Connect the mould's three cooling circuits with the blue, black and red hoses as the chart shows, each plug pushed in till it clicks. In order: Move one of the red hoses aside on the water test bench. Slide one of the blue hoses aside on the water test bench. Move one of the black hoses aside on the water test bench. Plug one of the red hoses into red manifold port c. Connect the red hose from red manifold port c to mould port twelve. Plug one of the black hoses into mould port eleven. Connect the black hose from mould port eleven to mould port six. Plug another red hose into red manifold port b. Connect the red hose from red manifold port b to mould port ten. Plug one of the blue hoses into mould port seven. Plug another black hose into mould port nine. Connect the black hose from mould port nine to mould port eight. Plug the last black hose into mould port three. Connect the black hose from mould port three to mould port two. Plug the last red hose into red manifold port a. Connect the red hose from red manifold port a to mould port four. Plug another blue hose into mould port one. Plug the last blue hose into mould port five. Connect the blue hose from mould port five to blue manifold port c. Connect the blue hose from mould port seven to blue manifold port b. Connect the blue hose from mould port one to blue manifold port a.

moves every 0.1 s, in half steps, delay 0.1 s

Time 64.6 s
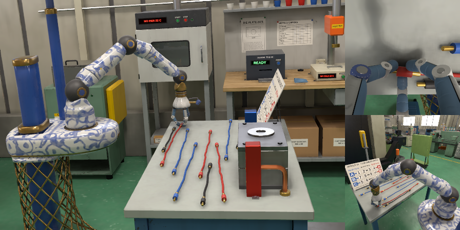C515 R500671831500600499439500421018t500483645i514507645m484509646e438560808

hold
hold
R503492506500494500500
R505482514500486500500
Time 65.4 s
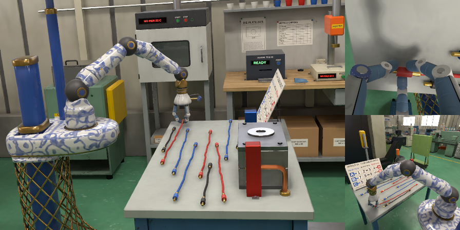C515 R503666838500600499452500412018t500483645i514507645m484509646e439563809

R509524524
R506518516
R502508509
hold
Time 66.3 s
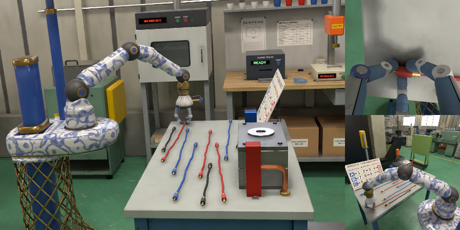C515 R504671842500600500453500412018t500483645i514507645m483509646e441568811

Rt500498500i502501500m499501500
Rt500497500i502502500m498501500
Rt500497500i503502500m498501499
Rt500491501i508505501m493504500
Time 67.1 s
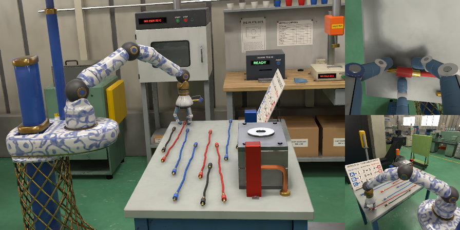C515 R504671842500600500453500412039t500472646i523513646m475514646e441568811

Rt500499500
Rt500498500
hold
R500490500t500499500
R500468500
R500444494t500498500i503502500m497502500
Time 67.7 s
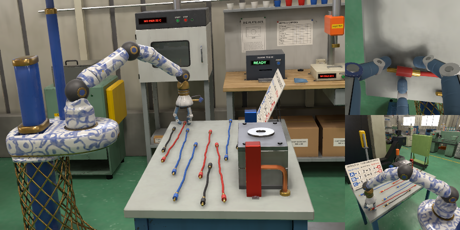C515 R504669842500600500453500412042t500470647i525514646m475514646e440566811

R499428484
R503412473500498500500t500498500
R503396462501496501500
R502390449504494502500
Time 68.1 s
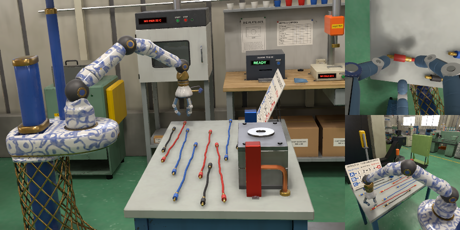C515 R504652838501600500454501411047t500469647i527516647m472516646e436555805

R503396435506492500500
R503422418506490500500
R504456395503490500500
R506482380503490500500
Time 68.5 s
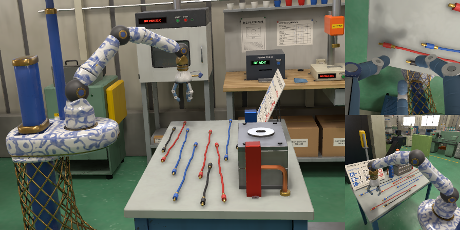C515 R505632823502600504460505409048t500468647i528516647m472516646e431543793

R507494374506490500500
R505498376506490500500
R505500376504490499500
R505500376504490499500
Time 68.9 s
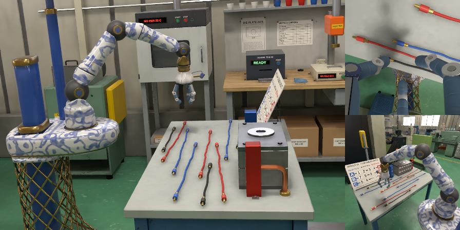C515 R507631795502600508467509406048t500468647i528516647m472516646e430538780

R507500377504490499500
R507500377504490499500
R505500376504492499500
R505514381504492499500
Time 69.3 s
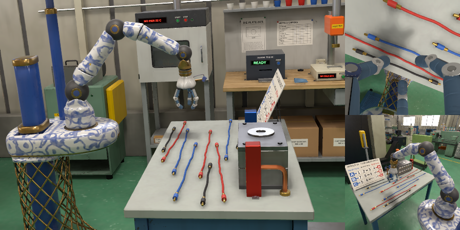C515 R508631768503599512474513404048t500468647i528516647m472516646e432538768

R506542394504490499500
R505570420504490499500
R502590449504490499500
R500590473503494497500
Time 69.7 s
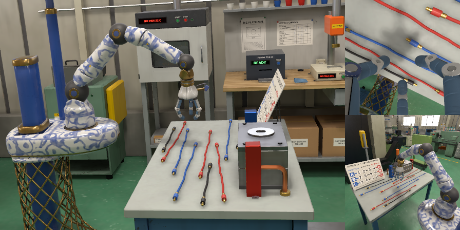C515 R510642748502599516482516403048t500468647i528516647m472516646e439545758

R501580483
R499560487
R499542493
R499524496
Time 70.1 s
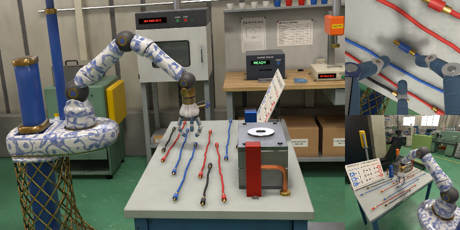C515 R510658744503598517483518403048t500468647i528516647m472516646e444551755

R500510497
hold
hold
hold
R500500503497492500500t500504500i497498500m504498500
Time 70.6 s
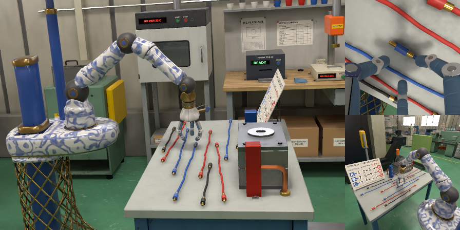C515 R510660743503598517483517403048t500468647i528516647m472516646e445552755

R503502506494484500500t500503499i496498499m504498499
R507504507494478500500t500502500i498499500m501499500
R507506507492472500500t500501500i499499500m501499500
R507506510490468498500t500504499i495497499m504497499
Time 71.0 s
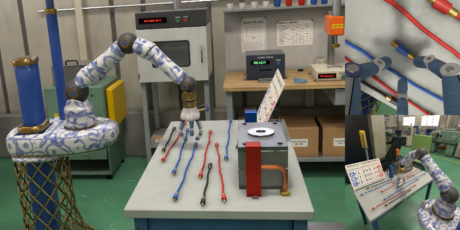C515 R511661744501599514496514401042t500471646i525514646m475515646e446553756

R507506513489466500500t500501500i499500500m501500500e504504510
R508506512489466500500t500503499i495497499m505498499
R507506510489468500500t500499501i502501501m499501501
R507508510490472498500t500499501
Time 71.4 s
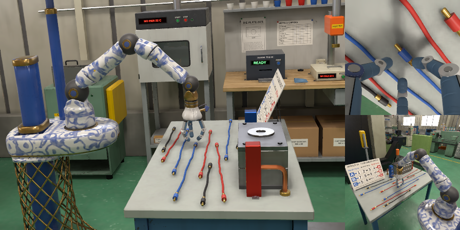C515 R512663747500600505522505403036t500474646i522513646m478513646e447554759

R504510507493478498500
R501516504496486498500
R500522503
R500516500
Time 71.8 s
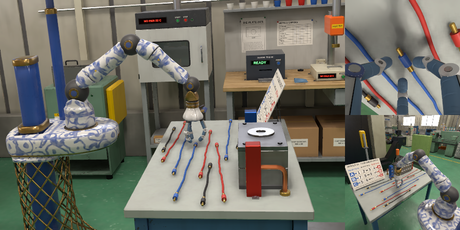C515 R513666748500600501535500406039t500472647i524514647m476514646e448555760

hold
hold
hold
R500502500
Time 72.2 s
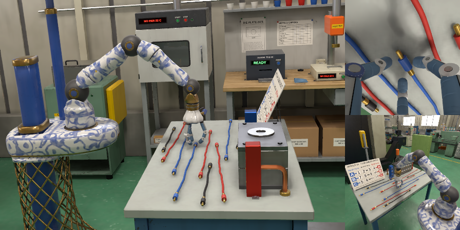C515 R513667748500600500535500406039t500472647i524514647m476514646e448556760

R500506500
R500510500
R500510500
R500510500
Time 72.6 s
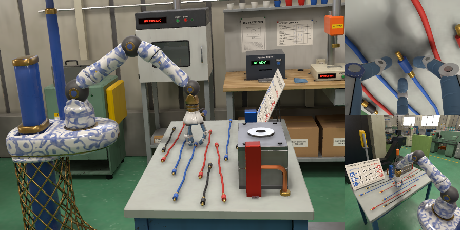C515 R513669748500600500535500406039t500472647i524514647m476514646e449557760

R499508501
hold
hold
Rt500502500i499499500m501499500
Rt500507500i494497500m505497500
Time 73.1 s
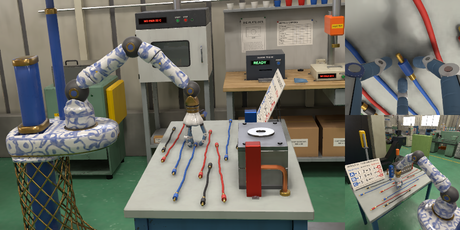C515 R513670748500600501535500406039t500473647i524514647m476514646e450557760

R501500499t500512500i489494500m510494500
Rt500509500i492496500m508495500
Rt500504498i495497498m505497498
Rt500500499i499499500m501500500
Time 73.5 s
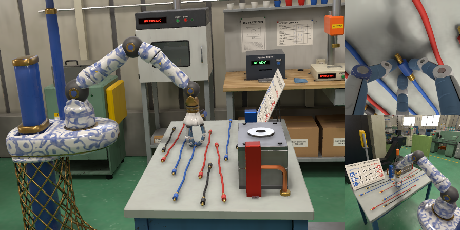C515 R513670748500600501535500406022t500482647i517510647m483509647e450558760

Rt500505498i494496497m504498498
Rt500508498i490494496m508496497
Rt500509497i488493494m510494495
Rm509495496
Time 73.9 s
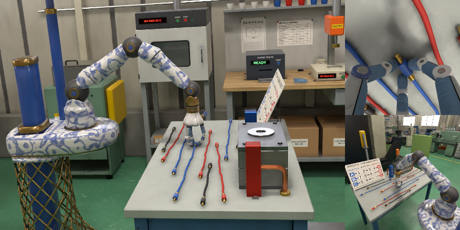C515 R513670748500600501535500406018t500484646i516510647m486507645e450558760

Ri489492494m507498497
R501498499t500505498i492493496m502502500
Rt500504498i493493496m501504500
R502500509i492492496m501504501
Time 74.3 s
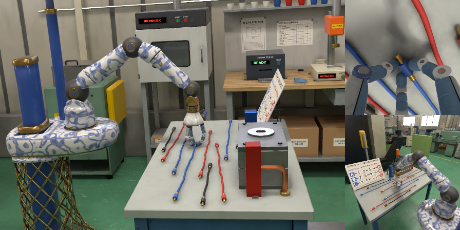C515 R513670748500600500535500406016t500484646i516510647m487506645e450558760

R505500523m502503500
R505500538i492491495
R506500548
R509500563
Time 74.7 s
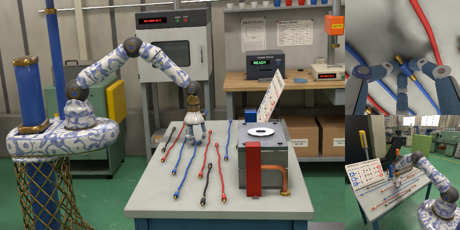C515 R514670755500600500535500406017t500484646i516510647m487507645e450558764

R511500574
R511500580
R511500583
R512500584500500500500
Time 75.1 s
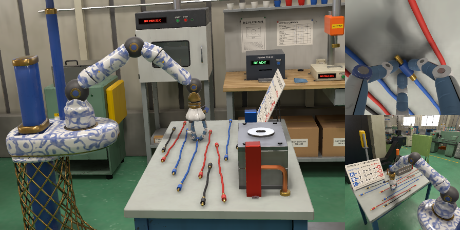C515 R517670772500600500535500406017t500484646i516510647m487507645e451559773

R512500584
R512500584
R512500584i491491494m502503500
R512500584
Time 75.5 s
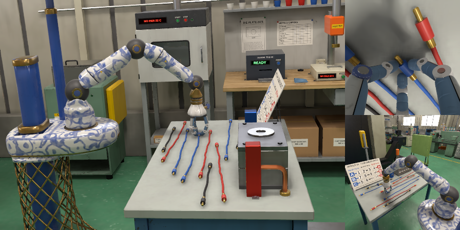C515 R519670791500600500535500406017t500484646i516509647m487507645e451563783

R512500584
R511500583i491493495m504500499
R512500584i491494496
R512500581m503500499
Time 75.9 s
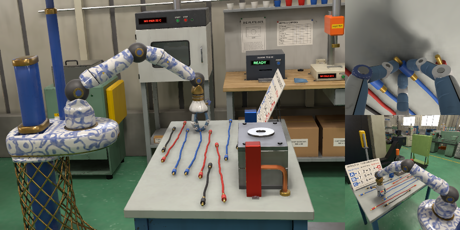C515 R522670810500600500535500406016t500485646i515507646m486508646e452569792

R511502574
R510502564
R508500556m504500499
R505500541t501505498i490493495m505499498
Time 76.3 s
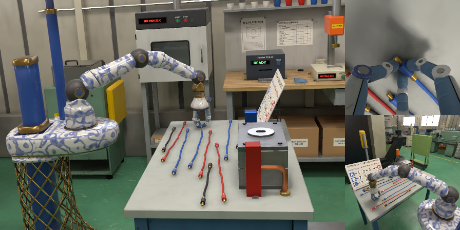C515 R524670824499600500535500406016t500485645i515508646m486508646e452577799

R504502528i489493494m507499498
R504502516t501504499i491494495m504500499
Ri492495496
Ri492494496m505499498
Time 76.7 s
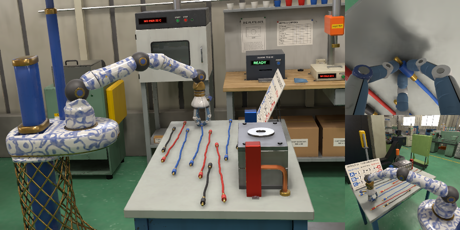C515 R524670828500600501535501406016t500485646i515508646m486508646e453580801

Rt501505498i490493495m507499497
Ri491494495m506499497
Rt500502499i496497498m503500499
Rt500499500i501500500m499500500
Ri501500500m499501500
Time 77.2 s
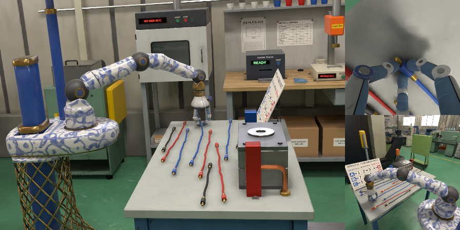C515 R524670828500600501535501406016t500485646i515509646m486508645e453580801

Rt500498500i501501500m498501500
Rt500497500i502501500m498502500
Rt500495500i503502499m496503500
R500500500t500487501i509505500m491506501
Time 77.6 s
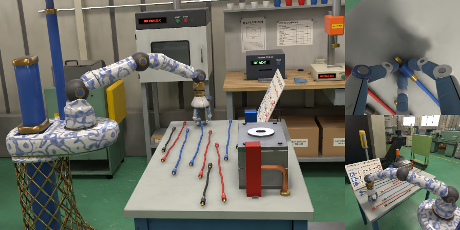C515 R524670828500600501535501406021t500483646i517510646m484509646e453580801

Ri509505500
Ri506504501
hold
hold
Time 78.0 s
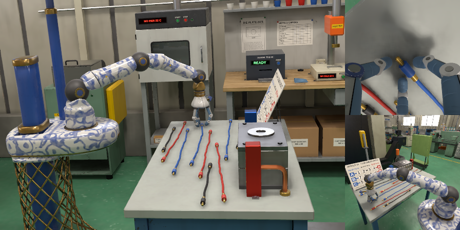C515 R524670829500600501535501406042t500471647i525515646m476514647e453580801

Rm499500500
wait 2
R500484500
R501464499t500499500i501500500m499501500
R499442493t500497500i502501500m497501500
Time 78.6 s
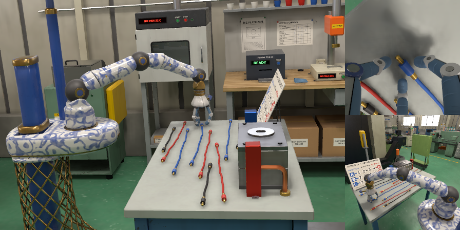C515 R524666828500600501535501406042t500471647i526515647m475515647e452578800

R496428484
R493410471500504500500m498501500
R490396460501508499500
R488394449503514500500
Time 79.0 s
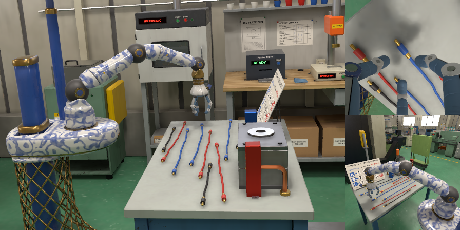C515 R523647823501600501532501405047t500468647i527516647m472516647e448565796

R487402439504518502500
R482428419506518503500
R477462399507518502500
R475484384507518502500
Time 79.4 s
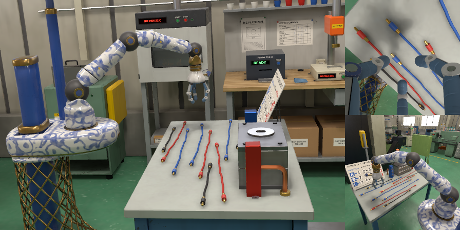C515 R519632805501600506519506402048t500468647i527516647m472516647e441550786

R474494383504518502500
R474498383504516502500
R474500383506516503500
R474500383506518503500
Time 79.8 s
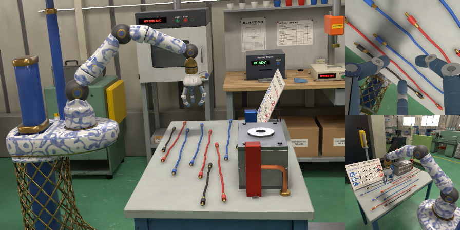C515 R514631780502599510507510401048t500468647i527516647m472516647e436542774

R474500383504518502500
R475500384504516502500
R475500384506516503500
R476500389506516503500
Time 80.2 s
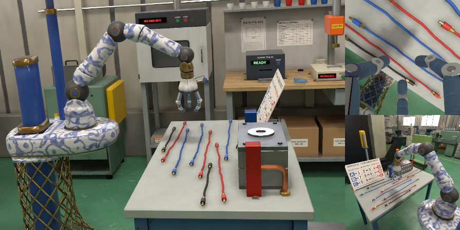C515 R509631754502599514494514401048t500468647i527516647m472516647e434540763

R476500394504514502500
R480500410504510502500
R485500427
R488500446
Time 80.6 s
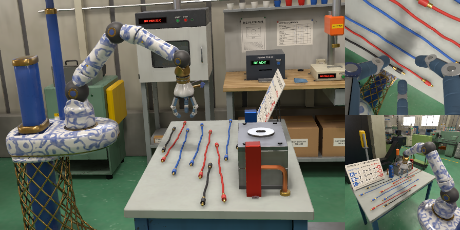C515 R504631734502598517486517402048t500468647i527516647m472516647e434540755

R490498463
R495498480
R499500493
hold
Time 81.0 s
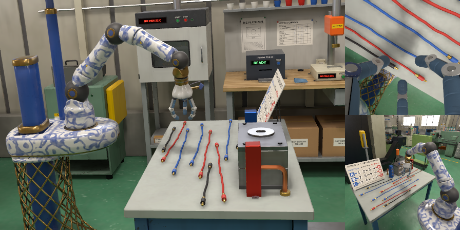C515 R503631728502599517486517402048t500468647i527516647m472516647e434541752

hold
hold
B502496500
B506486500
B510474500
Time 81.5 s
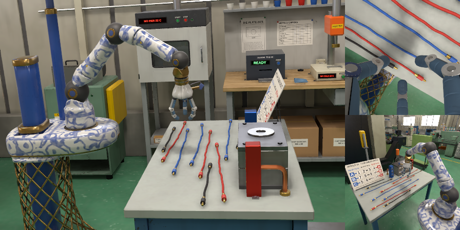C515 R504631726502599516486517402048t500468647i527516647m472516647e435541750

B514463500
B518454500
B521448500
B523443499
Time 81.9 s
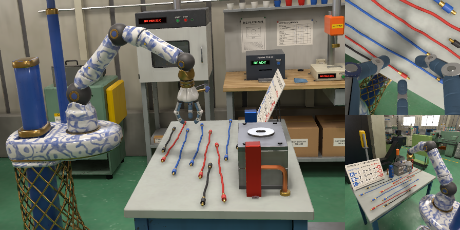C515 R511631706502599517486517402048t500468647i527516647m472516647e442541730

B523443499
B521446500
B519452500
B516461500
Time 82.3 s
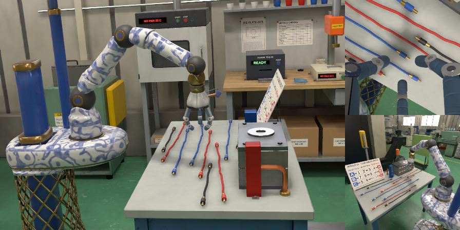C515 R520631682502599517486517402048t500468647i527516647m472516647e450541707

B511472500
B506483500
hold
hold
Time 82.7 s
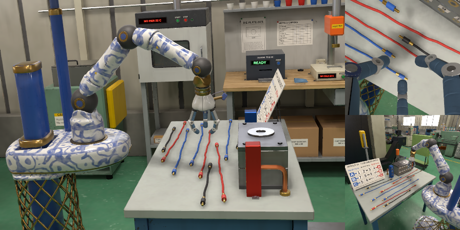C515 R522631674502599517486517402048t500468647i527516647m472516647e453541698

hold
hold
hold
hold
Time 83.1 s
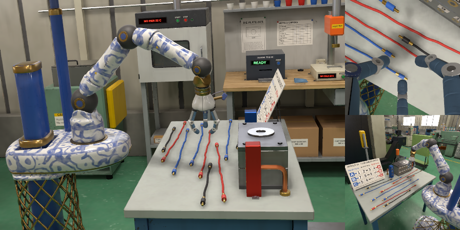C515 R522631674502599517486517402048t500468647i527516647m472516647e453541698

R499516501
R499534501
R500552503
R498562504
